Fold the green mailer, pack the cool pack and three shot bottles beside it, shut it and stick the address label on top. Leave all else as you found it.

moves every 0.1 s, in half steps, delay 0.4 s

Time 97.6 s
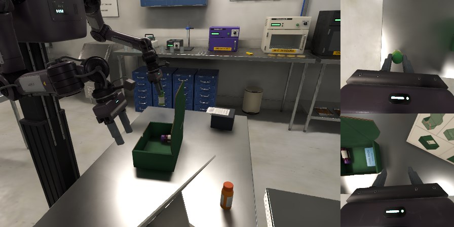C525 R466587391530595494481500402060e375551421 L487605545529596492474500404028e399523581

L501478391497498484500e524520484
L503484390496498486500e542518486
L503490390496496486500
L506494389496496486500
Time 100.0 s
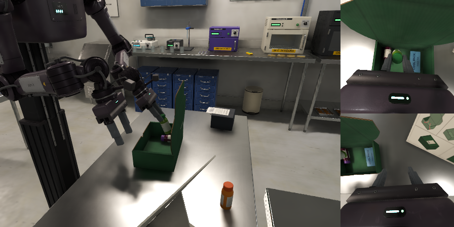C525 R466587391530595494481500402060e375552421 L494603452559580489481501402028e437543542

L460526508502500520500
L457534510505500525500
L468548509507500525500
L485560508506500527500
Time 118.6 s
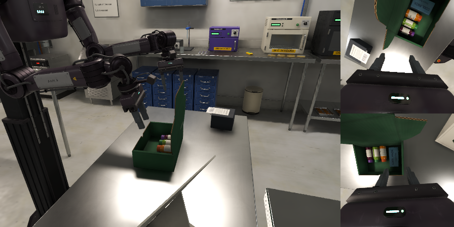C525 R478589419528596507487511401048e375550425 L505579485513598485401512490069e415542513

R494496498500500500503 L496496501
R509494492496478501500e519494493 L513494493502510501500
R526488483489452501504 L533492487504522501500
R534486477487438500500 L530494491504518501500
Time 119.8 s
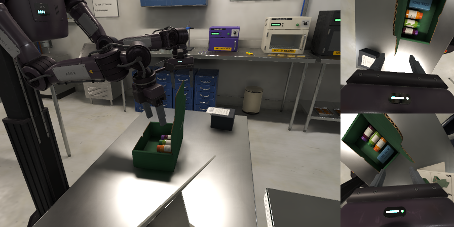C525 R490579407518598511566496425067e396543424 L515576482509599488401510511069e427534513

R505494497496484499500
hold
hold
R496498501500502500500
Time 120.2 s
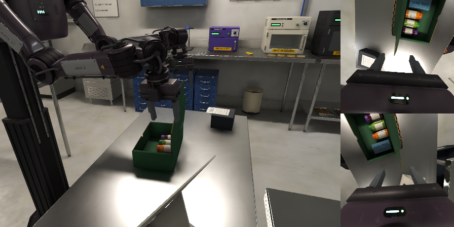C525 R497577402514599509591491460070e406535417 L515576482509599488401510511069e427534513

hold
hold
L499498502
L499498502
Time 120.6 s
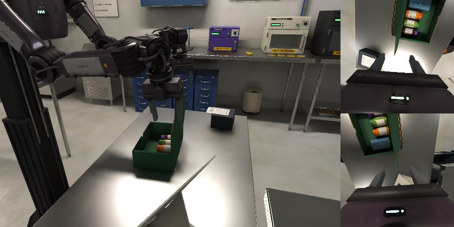C525 R499576401513599508596489473070e407534416 L515576482509599488401510511069e426534513

hold
R497498503
hold
R499506502500500500493 L497506501500500500495
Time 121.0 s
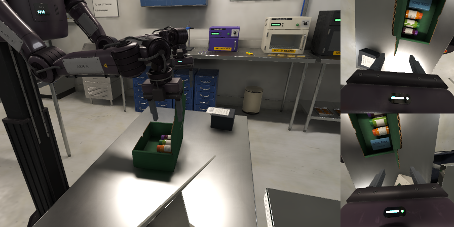C525 R499576401513599508595489472070e407534416 L515576482509599488401510511069e427534513

R501522503 L499524497501500498500
R501538503501500498487 L499538496499500497488
R501544504 L501544496
R501542503499500497480 L501542496499500497488
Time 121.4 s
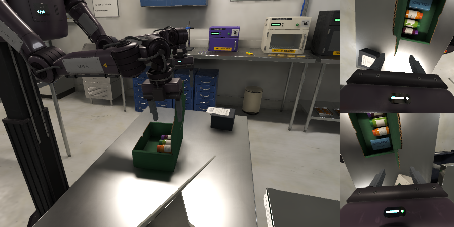C525 R499576401513599508595489472070e407534416 L515576482509599488401510511069e427534513

R503542505 L499542496
R501536503501500498460 L499536496501500498460
R499516502501500498460 L499516497501500498460
R499500502500500500464 L497502501500500500464
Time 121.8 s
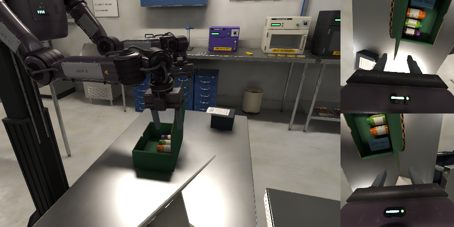C525 R500585402514599508595489472055e406535413 L516585481510599487401511511051e427535516

hold
hold
hold
hold
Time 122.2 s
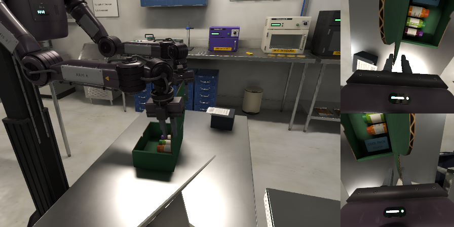C525 R501591402515599508595488472015e405535410 L516591480511599488401512511014e428535519

hold
R488498505501510498500 L489496501497488497500
R469500511504536495500 L468498501493462496500
R452502519507558492500 L451500501489442494500
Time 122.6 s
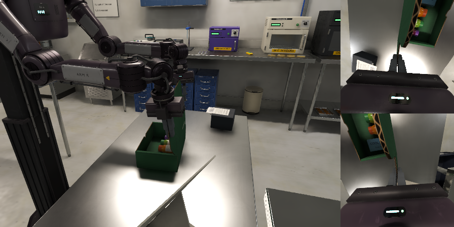C525 R501591402514599508595488472003e406535410 L516592480510599488401512511002e428534519

R450502524509566492500 L446500498489436496500
R459504525509566492500 L454502494486434498500
R471508525511566493500 L464506489486434498500
R480508525511566493500 L471506485486436498500
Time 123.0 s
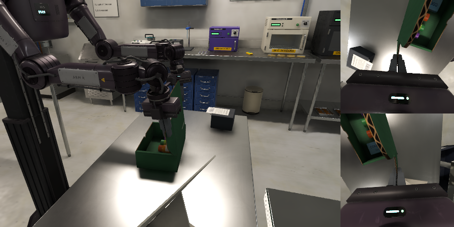C525 R497592403518598507588487455002e401539412 L512592480515598487401514492002e423538519

R483506526513566493500 L474506481486436498500
R485506529513564492500 L475504480484434497500
R485506529514564490500 L475504480483436495500
R486506531514564488500 L476504478481436494500
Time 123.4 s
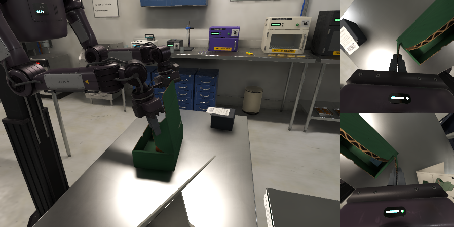C525 R489593408527596502554487417002e387547417 L503593479524596488418513444002e409546522

R487510529514562483500 L477508478478438489500e478506504
R483518526512554474500 L476518482477448480500e468508515
R474530521506536462500 L469530490479466466500e452512539
R468540515497518449500 L465540499481482452500
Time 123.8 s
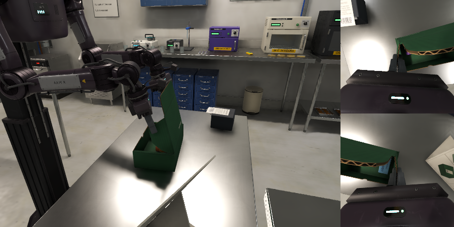C525 R486594414533594497507494400002e378549418 L498594475532594491455507411002e403549526

R465550510491506441500 L461550504484494443500
R467556506488500439500 L464556508488500438500
R472560504484496438500 L472560508491502436500
R481548500485496453500 L481548507495504450500
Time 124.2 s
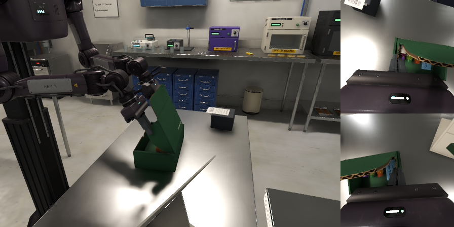C525 R483599419553584488473504404002e366551415 L493599472554584490488497401002e396550532

R499506497495496496500e504498487 L497506503502504494500
R512466495504498535500 L511468499509504532500
R516452497506498548500 L517452499512504548500
R513458498506496542518 L513458500510504541518
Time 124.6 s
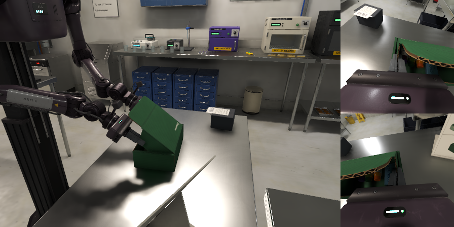C525 R476611420585550482476506403002e349551412 L486611473585550484486494401002e384551540

R507474498504498522500 L504476499506502521500
L498490499
R496496501499500497500
L495498503
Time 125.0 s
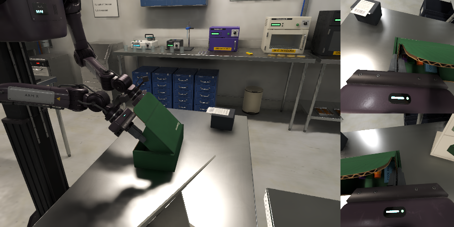C525 R478605419571569486477503403002e352550409 L489605473571569487484498401002e387551541

L497500503498500499500
R495496503499500497500 L493500502499500497500
R475494507497500489500 L474496504497500489500
R453492510496500480500 L453492508496500480500
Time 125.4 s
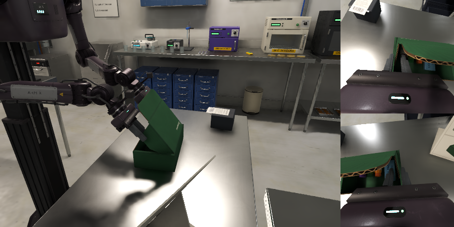C525 R478603419567573486478502403020e354551409 L489603473567573487483498401020e389551541

R443490514495500477500 L442490511497500476500e468496536
R450490512496500480500 L449490509498500480500
R473494506497500489500 L473496506497498489500
hold
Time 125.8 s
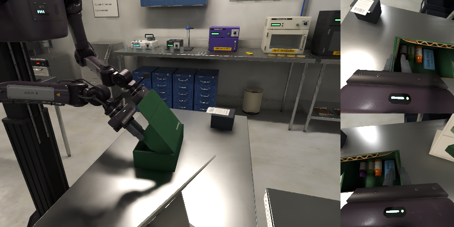C525 R475603420571569485478502402020e351550408 L486603473571569486483498401020e386551543

L504500499500500500500
hold
hold
L494498500
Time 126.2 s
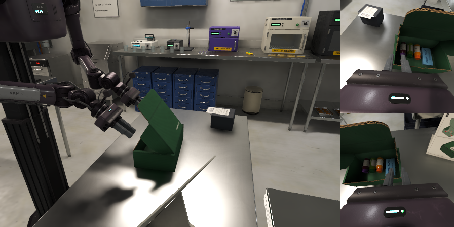C525 R466601422578560484478502402020e341548406 L477601475579560485483498401020e380550548

R493498502 L494498500
R495498503 L494498500
hold
L499500502
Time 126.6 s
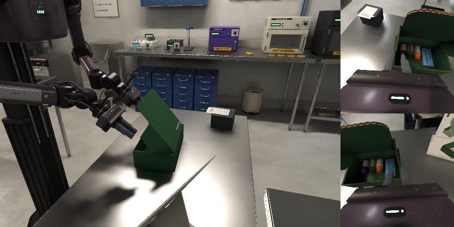C525 R467602421578560484478502402020e341548406 L478602475579560485483498401020e380550548

hold
R498498499500500500504 L499498502500500500517
R496488507488490498500 L506496514504516501500
R490472518471472497509 L521492534511542506533
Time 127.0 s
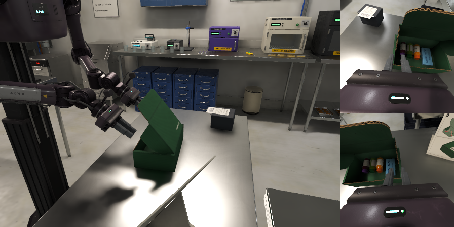C525 R467601422578560484478502402020e340548406 L477601475579560485483498401020e380550548

R488460526461462498500 L529488549516558509500
R487460527456458499500 L529488553517560512500
R489460528456458499504 L527490548515560511534
R488460526457458497500 L523492541515558511500
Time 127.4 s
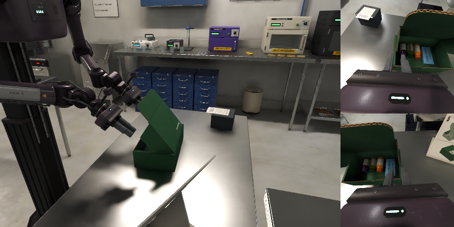C525 R466600422580559485484496401020e340548405 L479601477576561480474500403020e380549551

R488460524457458497504 L519500527517558512514
R491460522457458497500 L517510507517560512500
R497460522457458497504 L514518490517562512505
R505462523456458499500 L512522476517562512500
